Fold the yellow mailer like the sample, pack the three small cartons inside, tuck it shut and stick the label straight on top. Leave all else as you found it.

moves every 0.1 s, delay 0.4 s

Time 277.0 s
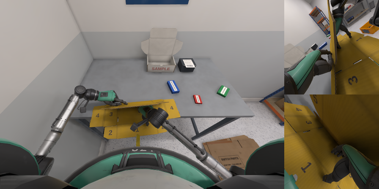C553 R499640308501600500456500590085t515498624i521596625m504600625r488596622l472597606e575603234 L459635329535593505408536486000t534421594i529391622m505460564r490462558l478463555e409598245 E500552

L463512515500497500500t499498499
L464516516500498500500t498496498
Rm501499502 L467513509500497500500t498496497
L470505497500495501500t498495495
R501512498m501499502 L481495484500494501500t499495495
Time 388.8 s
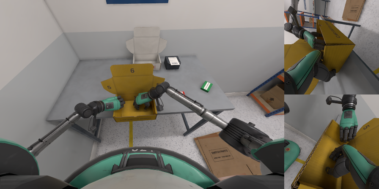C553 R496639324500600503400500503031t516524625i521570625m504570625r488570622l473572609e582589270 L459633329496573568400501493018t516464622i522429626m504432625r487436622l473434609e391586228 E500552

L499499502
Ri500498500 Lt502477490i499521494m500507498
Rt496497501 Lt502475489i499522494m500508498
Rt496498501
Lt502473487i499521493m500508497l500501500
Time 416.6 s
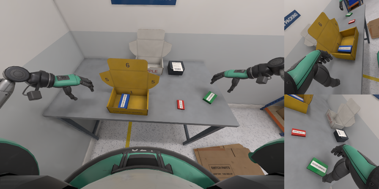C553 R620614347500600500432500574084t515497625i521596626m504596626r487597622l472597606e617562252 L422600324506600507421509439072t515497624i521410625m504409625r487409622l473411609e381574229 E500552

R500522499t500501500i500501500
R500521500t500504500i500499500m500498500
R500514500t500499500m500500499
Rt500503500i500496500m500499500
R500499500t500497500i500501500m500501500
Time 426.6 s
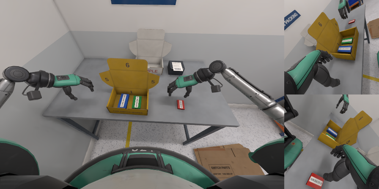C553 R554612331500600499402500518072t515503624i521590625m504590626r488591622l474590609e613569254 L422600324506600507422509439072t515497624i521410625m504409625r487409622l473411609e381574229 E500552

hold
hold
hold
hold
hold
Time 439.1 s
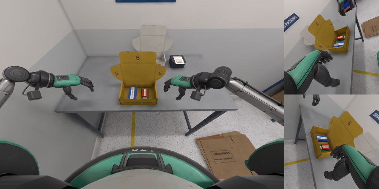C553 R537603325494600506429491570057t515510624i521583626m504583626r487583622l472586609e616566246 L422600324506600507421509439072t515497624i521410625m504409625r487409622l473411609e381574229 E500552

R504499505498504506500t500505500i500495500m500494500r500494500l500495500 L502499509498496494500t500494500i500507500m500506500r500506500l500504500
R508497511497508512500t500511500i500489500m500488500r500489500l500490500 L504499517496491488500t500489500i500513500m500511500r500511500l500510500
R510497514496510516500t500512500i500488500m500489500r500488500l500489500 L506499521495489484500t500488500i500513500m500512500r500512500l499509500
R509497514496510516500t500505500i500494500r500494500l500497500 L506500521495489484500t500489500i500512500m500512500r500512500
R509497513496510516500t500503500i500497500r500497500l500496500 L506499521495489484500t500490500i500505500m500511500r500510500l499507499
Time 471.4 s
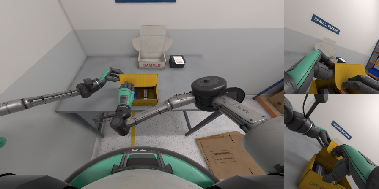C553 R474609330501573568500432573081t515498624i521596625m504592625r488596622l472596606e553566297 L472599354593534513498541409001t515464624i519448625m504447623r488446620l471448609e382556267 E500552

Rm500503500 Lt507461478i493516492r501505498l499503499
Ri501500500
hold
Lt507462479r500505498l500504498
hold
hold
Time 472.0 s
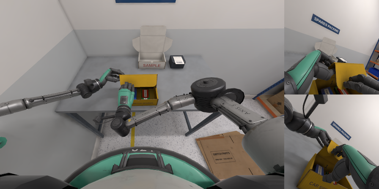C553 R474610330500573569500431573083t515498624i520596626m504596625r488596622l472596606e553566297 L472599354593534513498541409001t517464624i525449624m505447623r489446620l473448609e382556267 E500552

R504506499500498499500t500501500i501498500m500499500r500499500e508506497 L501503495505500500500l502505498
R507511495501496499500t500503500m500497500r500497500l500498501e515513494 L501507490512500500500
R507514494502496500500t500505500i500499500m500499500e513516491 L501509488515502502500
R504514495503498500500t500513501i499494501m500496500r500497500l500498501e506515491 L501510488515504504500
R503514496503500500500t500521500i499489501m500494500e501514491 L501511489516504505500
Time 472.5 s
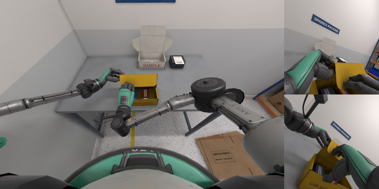C553 R474610330500573569500431573083t515498624i520596626m504597625r488596622l472596606e553566297 L472599354593534514498542409001t517463624i524448625m505447623r488446620l472449609e382556267 E500552

R502516496503501500500m500493500r500498500l500498501e499515491 L501512490516505505500t505463479i495519491m500510495l502502499
R502516497503501500500t500492499i500501499m500499500e500514490 L501512491515505505500
R501516498503500500500t500486500i500503499m500500501r500497500l500498501e500513490 L501512492515504506500
R502515498503500500500i500505499m500501500r500498500e500513490 L501512492515504506500
R502516499504500500500t500497500i500503499m500499500r500498500l500498501e500514490 L501513492515504506500t505462479i496521489m501511494r501505497l498497502
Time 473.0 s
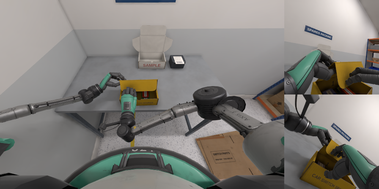C553 R476616327498569572497428569059t515515625i521588626m504590625r488593622l473594607e557573293 L472603349592534519492565425001t518463624i524448625m505447623r488448619l474453607e383560266 E500552

R501515500504500501500m500499500e501515488 L500512492515504507500
R501515500503500501500t500502500i500501500m500498500r500498500l500498501e501516486 L500512493514504507500
R501511501503500500500t500504500i500498500r500498500e502513487 L500512493512504508500t505462478i497521489r500502499l500498500
R502508501504500500500t500510500i500494501m500498500r500497500l500498500e501510490 L501512493511504508500
R502504501504500500500t501517499i499492500m500495500l500499500e501507492 L501512494511503508500
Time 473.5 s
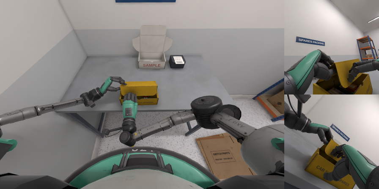C553 R477624325498564577497423564067t515505625i521587625m504588625r488590622l473591609e557580288 L472608345591536522481582446000t517463624i522447625m502448623r489450618l474452608e385564267 E500552

R501502500503500500500t500498500i500503500m500501500l499502499e501506494 L500512494511503508500m503511493
Ri500507500l499503499e501503496 L500509496507502506500t504461478r500500501
Ri500509500m500505501l499504499 Lt505461477r499497502
Ri500509500m500505501l499503499
Rl499503499 Lt505460477i498520490m497512493r500499501
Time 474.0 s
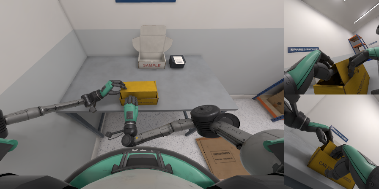C553 R477628325497559581497419559047t516518624i521579625m504581625r488586622l473585610e557586282 L473613342587541526468589467000t517464624i521447625m502449622r489451617l473449609e387565268 E500552

Ri500508500
Ri500508500l500499500
Rm500503500l500499500
hold
Ri500507499
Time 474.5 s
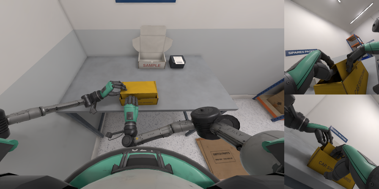C553 R477628325497558581497419558061t515508625i521584625m504585625r488586622l472589609e558587281 L472615342587542528466589471001t518464624i522448625m509447623r488449619l473449609e387566268 E500552

hold
Ri500507499
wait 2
R508481495494500500500t500498500i500510500m500504500r500503500l500502500e519500498
R517463491489500500500
R527456498487499500500m500502500r500502500
R530463509488499500500m500499500 Lt503469485i498515493m497510494r500501500
R525482516491500500500i500495500 Lt501488496i499505498m499503498r500501500
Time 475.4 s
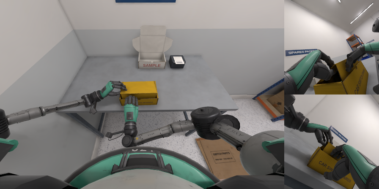C553 R478628324497559581497419559064t515508625i521586625m504587625r488586622l472588609e560587281 L473615342587542527466589471001t518464624i522448625m508447623r488450619l473449609e387566268 E500552

R517501517495500500500i500493501l500501500 L500500500t500501500i500499500m500499500r500499500
R511514517497500499500m500499500 L500499501t500501500i500499500m501498500r500498500l500498500
R509517515i500497500 L501498501t500501500i500498500m501498501r500497500l500497500
R506512509499501500500e502498501 L501497500t500501500i500498500m501497501r500497500l500497500
L498496500t499503499i500492500m501493501r500491501l498491500
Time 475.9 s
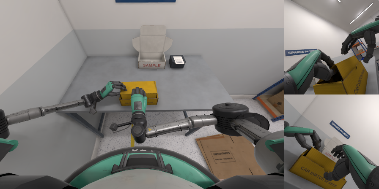C553 R489613325497573568497431573071t515506625i521594625m504589625r488589622l472590609e576581282 L472615341587542527466589471002t517465624i522447625m508447622r488450619l473449609e387566268 E500552

R500499500 L486493499t498505499i500488500m498490501r499489502l499490501
L473490499i500491500m498492501r499490502l499491501
L466489498t498501499i499495500m497496501r499494501l500492500
L465489499500500501500t499499500m497499501l501495500
L465488502500500503500t499498500r500498500
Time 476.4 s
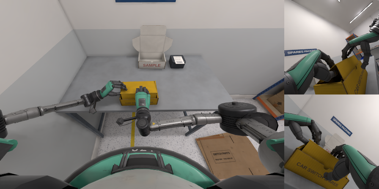C553 R493618331498575566497434575068t515506625i521589625m504589625r488589622l472590609e579579282 L472614341586543527464589471016t517472625i522441625m509440624r488443620l472442609e386564267 E500552

L468486505499501507500
L475486510498502512500t500499500m499500500l500499500
R500501500 L482485514497502516500
R500504499 L488487514497501518500
R500507497 L492488512497501519500
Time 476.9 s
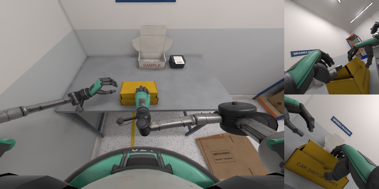C553 R493618331498575566497434575068t515506625i521589625m504589625r488589622l472590609e579579282 L456609341585545527463588471024t515473624i521434625m505434625r487434621l472432609e381559263 E500552

L497490508497502519500e496478502
L499490505497501518500e496478500
L501491502497501518500
R500500500m500498500 L501492501498501517500
Ri500498501 L501495501499501511500
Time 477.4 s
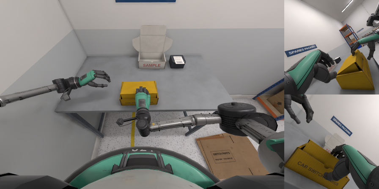C553 R493620330498575566497434575068t515506625i521589625m504589625r488589622l472590609e578580281 L447603347568570522437571469023t515473624i521434625m504434625r487434621l472431609e377546262 E500552

hold
Ri500498500
Ri500498500m500498500 L500499500500500500500
hold
hold
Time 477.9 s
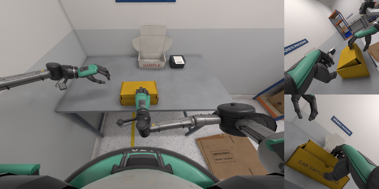C553 R493620330498575566497434575068t515506625i521589626m504589625r488589622l472590609e578580281 L446601348548586518420551468023t515472624i521434625m504434625r487434621l472431609e376540262 E500552

Ri501498500
Rm500498499
Ri500498499
hold
Rm500498500
Ri500498500
hold
R500503499
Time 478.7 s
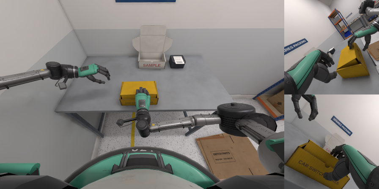C553 R493620330498575566497434575067t515506625i521588625m504588625r488589622l472590609e578580281 L446600348548586518420551468023t515472624i521434625m504434625r487434621l472431609e376540262 E500552

R500505499
R500506499i500499501
R500506499m500499501
R500507498
R500507499
R500506499m500500499
R499506499
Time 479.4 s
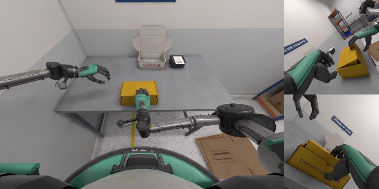C553 R493622330498575566497434575067t515506625i521587625m504587625r488589622l472590609e578581281 L446600348548586518420551468023t515472624i521434625m504434625r487434621l472431609e376540262 E500552

R499506499
R500506499
R500506499m500500501
R500506499
R500506499i500499500
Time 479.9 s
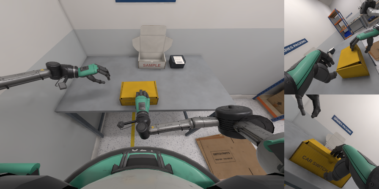C553 R493625329498575566497434575067t515506625i521588626m504588625r488589622l472590609e577582280 L446600348548586518420551468023t515472624i521434625m504434625r487434621l472431609e376540262 E500552

R500506499i500499500
hold
hold
R500501500
hold
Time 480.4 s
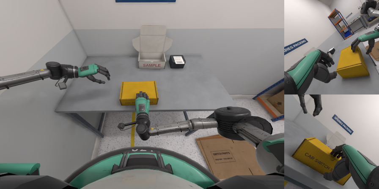C553 R493629329498575566497434575067t515506625i521588626m504588626r488589622l472590609e577584279 L446600348548586518420551468023t515472624i521434625m504434625r487434621l472431609e376540262 E500552

hold
Rm500498500
R500500500i500498499m500498499
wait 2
Ri500499500
hold
R501497500t500502500i500497501m500499500r500497500l500498500e501496503
R503479499t500507500i500497501r500492500l500493500e507491506
R507460501t500511500i500498501m500500501r500488500l500490500e514485507
R516457512t500510500r500495500e523480506
R526463526t500508499i500493500m500495500l500501499e528475504
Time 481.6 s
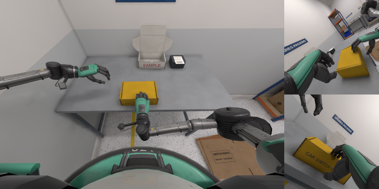C553 R493629329498575566497434575068t515506625i521588625m504589625r488589622l472590609e577584279 L446600348548586518420551468023t515472624i521434625m504434625r487434621l472431609e376540262 E500552

R531469535t500499500i500499500m500498500r500498500l500500499e530473502
R530471534t500501500i500495500m500493500r500496500l500498500e527474500 L501500500
R519482522i500495500
R507492508i500496500m500495500
Ri500495500m500495500
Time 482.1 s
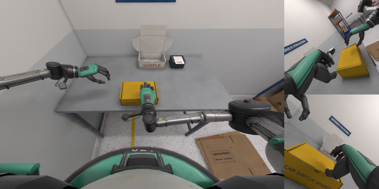C553 R502611338498575566497434575050t515518624i521582626m504585625r488579622l473581609e588573282 L446601348548586518420551468023t515472624i521434625m504434625r487434621l472431609e376540262 E500552

Rt500506499i500496499m500498499
Rt499500500i500498500m500498500
Rt500499500m500497500
hold
R500500500
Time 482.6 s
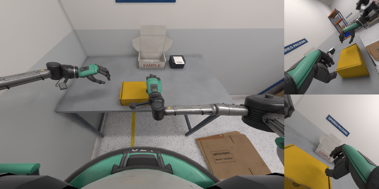C553 R507606343498575566497434575044t515519624i521576626m504578626r488576622l473578609e593569282 L446601348548586518420551468023t515472624i521434625m504434625r487434621l472431609e376540262 E500552

R500500500
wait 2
B501496505
B504485519
B508470538
B512458553
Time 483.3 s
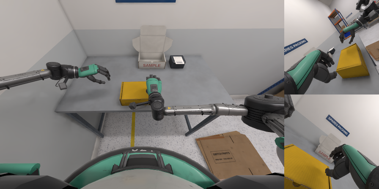C553 R507606343498575566497434575041t515519624i521575626m504575625r488576622l473578609e592569282 L446601348548586518420551468023t515472624i521434625m504434625r487434621l472431609e376540262 E500552

B513452560
B513454557
B510463546
B506479527
hold
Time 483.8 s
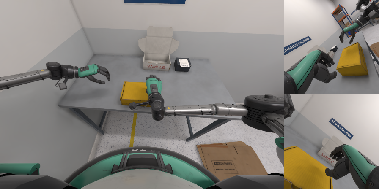C553 R507606343498575566496434575041t515519624i521575626m504575625r488576622l473578609e592569279 L446601348548586518420551468023t515472624i521434625m504434625r487434621l472431609e375540265 E500551

hold
hold
hold
hold
hold
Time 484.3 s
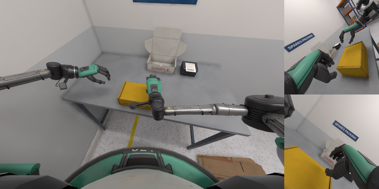C553 R507606343498575566497434575041t515519624i521575626m504575625r488576622l473578609e592569281 L446601348547586518420551468023t515472624i521434625m504434625r487434621l472431609e375540262 E500552

hold
hold
hold
hold
hold
